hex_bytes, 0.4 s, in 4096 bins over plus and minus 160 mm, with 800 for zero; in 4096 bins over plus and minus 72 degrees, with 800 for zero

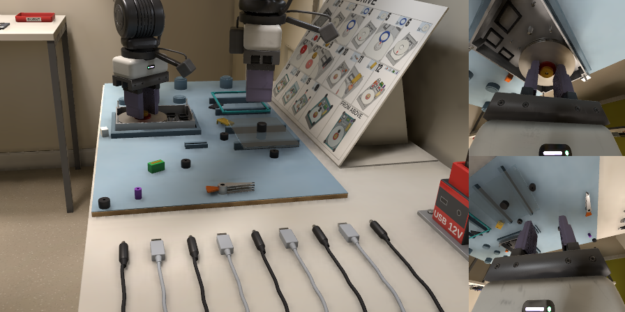R 45 211 750, 0 100 0, -2 0 -100, 41. L -168 302 908, -1 100 0, -60 0 -80, 28. Base. Camera 347, 1 40 92, 100 -3 0

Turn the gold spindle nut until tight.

8008008008008008009158087FF7FD7FF8042AEB47800800800
